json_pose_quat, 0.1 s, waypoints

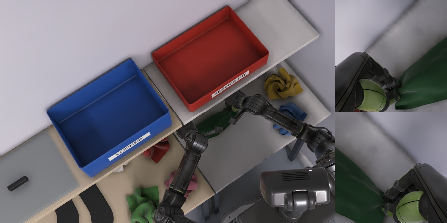R 529 -177 35, 2 2 -100, 99 14 2, 0, tips 15 38 125, 22 52 126, 2 50 126, -12 46 122, -28 49 109. L 532 32 32, 1 -1 -100, -99 13 -1, 0, tips 16 -39 125, 22 -53 126, 4 -48 125, -12 -47 122, -27 -49 109. Base. Camera -57 321 1932, 36 -13 -92, -55 -83 -10
{"right": {"position": [0.529, -0.177, 0.035], "rotation": [0.003, 0.658, 0.753, 0.014], "gripper": 0.000, "thumb": [0.015, 0.038, 0.125], "index": [0.022, 0.052, 0.126], "middle": [0.002, 0.050, 0.126], "ring": [-0.012, 0.046, 0.122], "little": [-0.028, 0.049, 0.109]}, "left": {"position": [0.532, 0.032, 0.032], "rotation": [0.000, -0.658, 0.753, -0.006], "gripper": 0.000, "thumb": [0.016, -0.039, 0.125], "index": [0.022, -0.053, 0.126], "middle": [0.004, -0.048, 0.125], "ring": [-0.012, -0.047, 0.122], "little": [-0.027, -0.049, 0.109]}, "base": [0.000, 0.000, 0.000]}

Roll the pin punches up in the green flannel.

{"right": {"position": [0.535, -0.177, 0.044], "rotation": [-0.006, 0.658, 0.753, 0.007], "thumb": [0.019, 0.070, 0.109], "index": [0.019, 0.033, 0.118], "middle": [0.004, 0.041, 0.121], "ring": [-0.012, 0.047, 0.122]}, "left": {"position": [0.536, 0.032, 0.043], "rotation": [-0.006, -0.657, 0.754, -0.002], "thumb": [0.019, -0.072, 0.108], "index": [0.019, -0.033, 0.118], "middle": [0.005, -0.041, 0.121]}}
